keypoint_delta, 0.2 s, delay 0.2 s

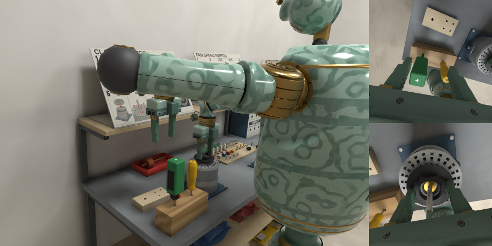R 101 397 973, 0 100 -2, 68 1 73, 54. L -52 268 794, 1 100 -1, 63 0 78, 64. Base. Camera 548, 1 27 96, 100 -5 0

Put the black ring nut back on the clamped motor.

R499500503486502560514500444 L499500501 B500500500
